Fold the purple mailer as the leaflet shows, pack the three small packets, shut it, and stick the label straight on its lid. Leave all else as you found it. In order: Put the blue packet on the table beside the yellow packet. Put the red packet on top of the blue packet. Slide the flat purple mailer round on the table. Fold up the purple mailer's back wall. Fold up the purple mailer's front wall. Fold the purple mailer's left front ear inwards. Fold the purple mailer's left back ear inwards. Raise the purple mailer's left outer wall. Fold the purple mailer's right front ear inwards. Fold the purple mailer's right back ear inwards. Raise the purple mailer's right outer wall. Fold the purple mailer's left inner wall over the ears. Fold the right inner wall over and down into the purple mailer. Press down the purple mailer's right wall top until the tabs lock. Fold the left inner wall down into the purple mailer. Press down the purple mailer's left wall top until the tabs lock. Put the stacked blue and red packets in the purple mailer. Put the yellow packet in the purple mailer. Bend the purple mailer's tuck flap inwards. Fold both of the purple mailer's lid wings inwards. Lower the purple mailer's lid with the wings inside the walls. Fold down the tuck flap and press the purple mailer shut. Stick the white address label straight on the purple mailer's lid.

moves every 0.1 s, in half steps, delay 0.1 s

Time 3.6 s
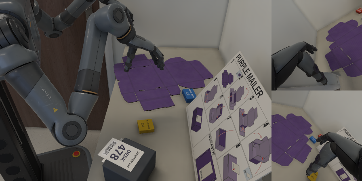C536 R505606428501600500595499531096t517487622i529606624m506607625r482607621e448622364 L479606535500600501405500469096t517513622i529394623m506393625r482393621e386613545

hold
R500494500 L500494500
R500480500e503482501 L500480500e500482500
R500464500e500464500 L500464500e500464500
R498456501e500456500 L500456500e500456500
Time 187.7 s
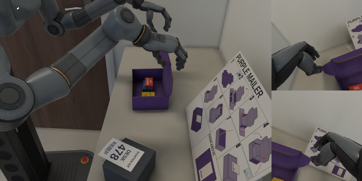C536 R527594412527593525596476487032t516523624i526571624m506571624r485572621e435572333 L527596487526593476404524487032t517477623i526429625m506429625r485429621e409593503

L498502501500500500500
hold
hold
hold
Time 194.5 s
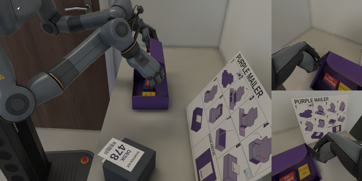C536 R516613420524585547566521428012t519532624i525563625m506558624r487553621e420591358 L517615481524585453435479427013t519468624i525437626m506442624r487448621e403593507

Rm500505501 Li500500499m500494500r499492500
R499500496499498498500t499499500i500501500r500503500 L499502503i500500499m500499500r500496499
R492506484499494498500t499494499i500505499m500504500r499506500 L493506515501506497500t499505499i500495499m500497500r499493500
R488510470501486496500 L487510530502514493500t499505500
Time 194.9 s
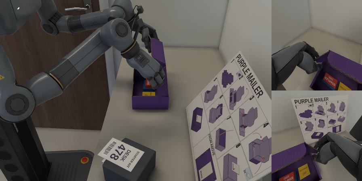C536 R515613420524585547567521429021t517529624i525565625m506567625r486564621e420591358 L517615481525585453435479427021t518471624i525434625m506433624r486436621e403593507

R494508464502468487500t500496500i500504500e470482430 L491508537499532485500
R505504465502452480500e474468412 L502506537499548479500i500499500
R518502466501444478500e489458413 L516502535499556477500t500501500
R530500471502442476500e506450420 L527502531499558477500
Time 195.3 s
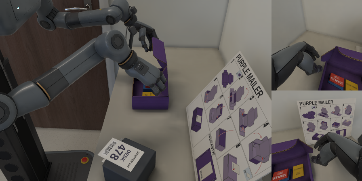C536 R514615413520583552583514446030t517524624i526570625m506570624r485570621e414587344 L515617488521583448418486445030t517476624i526430624m506430624r485430621e397589517

R540498480502442476500e526444428 L538498525499556477500
R545496489503442478500 L543496515499556477500
R545496502503442478500 L547498501500556477500
R546496510503448478500 L546496493500552477500
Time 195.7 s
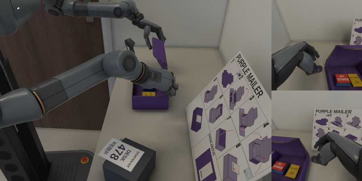C536 R521615409509580560599499487030t517524624i526570625m506570624r485570621e419575329 L522617492510580440401501485030t517476624i526430624m506430624r485430621e404578535

R532496506502470487500 L530496494499532485500
R513496500501490496500
hold
R496498499
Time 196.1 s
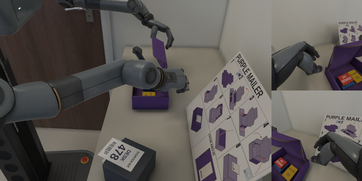C536 R528614410502579562599488512030t517524624i526570625m506570624r485570621e430565324 L529617491503579439401512510030t517476624i526430624m506430624r485430621e415572539

hold
hold
L504500499
R502500499
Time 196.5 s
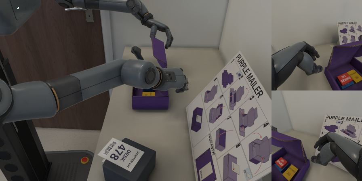C536 R527614410502579562599488512030t517524624i526570625m506570624r485570621e430565324 L528616491503579439401512510030t517476624i526430624m506430624r485430621e415572538

hold
hold
hold
hold
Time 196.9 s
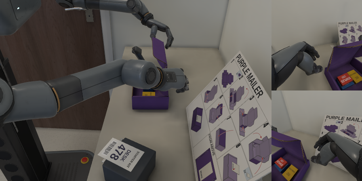C536 R528614410502579562599488512030t517524624i526570625m506570624r485570621e430565324 L528616491503579439401512510030t517476624i526430624m506430624r485430621e415572538

R504500507500502500500t500495500i500504500m500504500r500505500 L468502505t500498500r500502500
R508498512499504498500t500492500i501507500m500507500r499508500 L436504509501502497500t500494499i500502500m500501500
R507496514499504498500 L418508509516516492500t500498500m500502500
R506498517500504500500 L417508503531532485500t500497499i500501500m500501500
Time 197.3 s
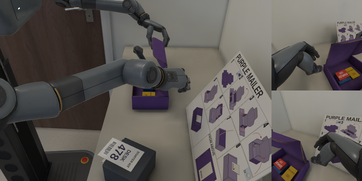C536 R529614411503579562599488511037t517520624i526574625m506574624r485574621e431567325 L522617492504579439401513511028t517475624i526430624m506430624r485431621e408571541

R510498516500504500500 L422512493538540483500t501492498i500504499m500502499
R511498513500504500500 L430520481538542483500t500499500i500501500m500501500
R507500508 L447532463538540483500t500497500i500502500m500501500
L462540445539540485500t499505501i500499501
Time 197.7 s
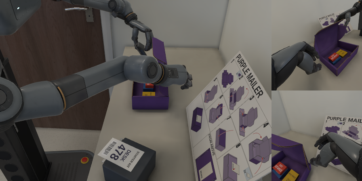C536 R531613415505579561599488508045t517516624i526577625m506577624r485578621e431570329 L504620492501592462410518541019t517469622i525433624m506432624r486432621e398565547

L476542436538540483500
L485544437537536483500
L491542461522522490500
L496538489
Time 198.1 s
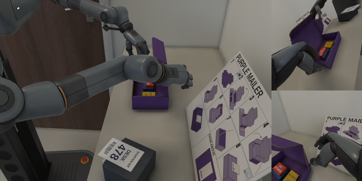C536 R531613415505579561599488507045t517516624i526577625m506577624r485578621e432570329 L498630480507599490429512569024t517473623i525432625m506433624r486432621e402569544

L498538501500502500500
R499498503 L501536502
R493500511 L497528503
R488504521 Lm500497504
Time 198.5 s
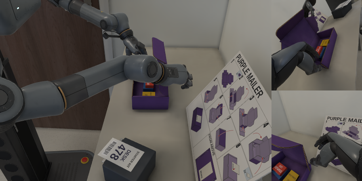C536 R531613415505579561599487507045t517516624i526577625m506577624r485578621e432570330 L499636478509599492432512572023t517473623i525432625m506435621r486432621e403571541

R489504529 Lm500496505
R489502531 Lm500495505
R492502532 L494524506
R496502531 Lm500493506
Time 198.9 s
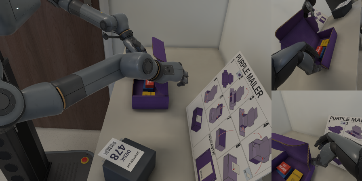C536 R528613420505579561599487507045t516516624i526577625m506577624r485578621e430574332 L499636478510599492432513572023t517473623i525432625m506436621r486432621e403572541

R501504534 Lm500492506
R505504534
R505502534
R503502533t501505500i500497500m500498500r500497500 Lm500491506
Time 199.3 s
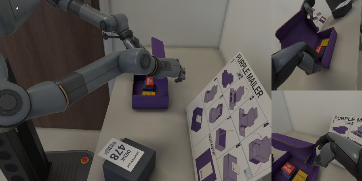C536 R527614426505579561599487508045t516516624i526577625m506577624r485578621e431577337 L499636478511599492432513572022t517473623i525432625m506437622r486432621e403572541

R499502528t501510500i499491500m500492500r501492500 Lm500490506
R495504523t501501500i499488500m500488500r501488500 Lm500489507
R498504513t501501500i500495500m500495500r501494500 Lm500488507
R502502506t501503499i500501499m500504500 Lm500487507
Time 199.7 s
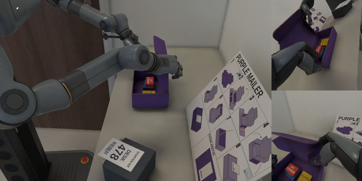C536 R526614432505579561599488508032t516521624i526570625m506570625r485571621e431579341 L499636478511599492432513572022t517473623i525432625m506437622r486432621e402572541

Rt502508499m500506500 Lm500485507
Rt502510499i500498499m500501500r500499500 Lm500484508
Ri500496499r500497500 Lm500483508
Ri500494499m500497499
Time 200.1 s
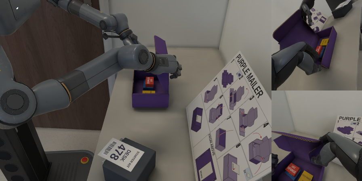C536 R525614432505579561599487508032t516524623i526571624m506573625r486568621e431580341 L499636478511599492432513572023t517473623i525432625m506436623r486432621e402571541

Rt501506499i499493499m500497499 Lm500482507
Rt501506499i499493499r500498500 Lm500481507
Rt500504499i500496499m500499500
Ri500496499 Lm500480507
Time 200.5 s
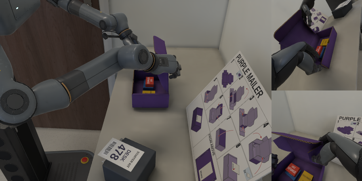C536 R525614433505579561599487508025t516527623i525568624m506569624r486565621e431580341 L499636478511599492432513572023t517473623i525432625m506436624r486432621e402571541

Rm500499500r500499500 Lm500479507
hold
Lm500478506
R507502502t501504500
Lm500477506
hold
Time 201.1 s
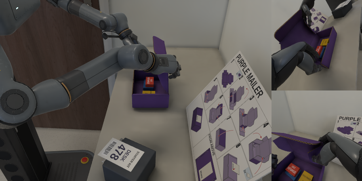C536 R526614433505579561599487508024t516527623i525567624m506568624r486564621e431580341 L498636479511599492432513572023t517473623i525432625m506435624r486432621e402571541

Rt501505499i500496500m500499500r500499500 Lm500477506
hold
R506502494500500500500t500502499i500498499 Lm500477506
R509502478t500499500i500500499m500501500r500501500e500488481
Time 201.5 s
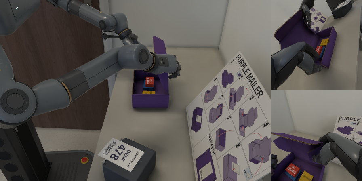C536 R526614433505579561599487508022t516528623i525566624m506567624r486563621e431580341 L498636479511599492432513572024t517473623i525432625m506434624r486432621e402571541

R510502467t500498500i500502499m500502500r500502500e497484473 Lm500477506
R509502463t501498500i500502500m500503500r500503500e495484472
R507504464t501498500i500502500m500503500r500503500e493484473
R507506464t500498500i500503500m500503500r500503500e493484473
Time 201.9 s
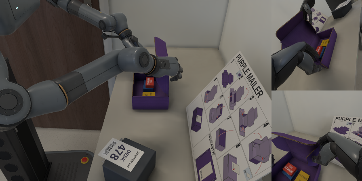C536 R526613426506579561599487508027t515525623i525568624m506569624r486565621e430577336 L498636478511599492432513572025t517473623i525432625m506432624r486432621e402571541

R507506464t501493500i500505500m500505500r499509500e491482473 Lm500479506
R504504463i500505501m500504501e491482473
R505504465t501496500e491480473 L504512505497496510500t500506500i501495500m500473505r500495500
R505504465e494480475 L506480513489490512500m500472505
